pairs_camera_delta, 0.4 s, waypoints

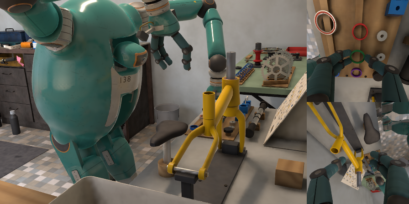R 60 -104 860, 31 81 50, -67 -19 72, 58, tips 0 -38 145, 12 37 147, -12 37 147. L 265 70 1350, 4 95 30, 89 10 -45, 29, tips 0 24 145, 12 -23 146, -12 -22 146. Base. Camera 522, -6 -95 -30

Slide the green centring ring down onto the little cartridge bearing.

R: position x=+0 y=+0 z=+0 grip=-1 thumb thumb_x=+0 thumb_y=+1 thumb_z=+0 index index_x=+0 index_y=+0 index_z=+0 middle middle_x=+0 middle_y=+0 middle_z=+0 | L: position x=-8 y=-106 z=-104 rotation rx=+0.4 ry=-0.1 rz=+0.3 grip=-15 thumb thumb_x=+0 thumb_y=-13 thumb_z=-4 index index_x=+0 index_y=+11 index_z=-3 middle middle_x=+0 middle_y=+10 middle_z=-3 | base forward=+0 left=+0 turn_left=+0.0
